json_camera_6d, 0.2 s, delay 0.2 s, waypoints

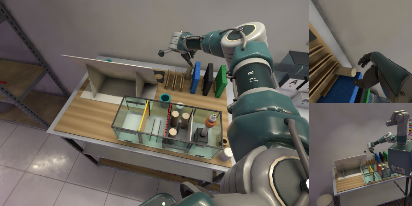R 203 -238 854, 53 53 66, 11 -81 57, 45, tips 15 17 124, 24 77 126, 6 76 125, -10 41 66, -21 39 60. Base. Head -28 54. Camera 707, 0 -58 -82
{"arm": {"position": [0.203, -0.238, 0.854], "rotation": [-0.841, 0.233, 0.488, 0.107, -0.813, 0.572], "gripper": 0.045, "thumb": [0.015, 0.017, 0.124], "index": [0.024, 0.077, 0.126], "middle": [0.006, 0.076, 0.125], "ring": [-0.010, 0.041, 0.066], "little": [-0.021, 0.039, 0.060]}, "base": [0.000, 0.000, 0.000], "head": [-0.490, 0.949]}

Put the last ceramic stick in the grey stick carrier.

{"arm": {"position": [0.205, -0.221, 0.872], "rotation": [-0.842, 0.229, 0.488, 0.110, -0.813, 0.572], "gripper": 0.046, "thumb": [0.015, 0.016, 0.124], "index": [0.024, 0.077, 0.126], "middle": [0.006, 0.077, 0.125], "ring": [-0.010, 0.040, 0.065], "little": [-0.021, 0.039, 0.060]}, "base": [0.000, 0.000, 0.000], "head": [-0.507, 0.947]}
